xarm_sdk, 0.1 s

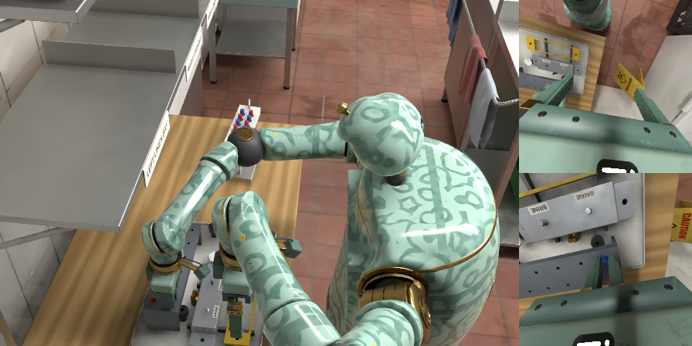R 509 51 95, 0 0 -100, 0 100 0, 12. L 323 231 352, 0 0 -100, 0 100 0, 110. Base. Camera 233 870 1221, 7 -75 -66, -99 -11 2
right.set_servo_cartesian([508.7, 51.1, 95.4, 179.9, 0.2, 179.9])
right.set_gripper_position(90)
left.set_servo_cartesian([322.7, 230.5, 351.8, 179.7, 0.0, -179.9])
left.set_gripper_position(850)
base.move(0.0, 0.0, 0.0)

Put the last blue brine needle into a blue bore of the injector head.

right.set_servo_cartesian([508.7, 51.2, 102.9, 179.9, 0.3, 179.8])
right.set_gripper_position(67)
left.set_servo_cartesian([322.7, 230.6, 351.8, 179.7, 0.0, -179.9])
base.move(-0.1, -0.2, 0.0)
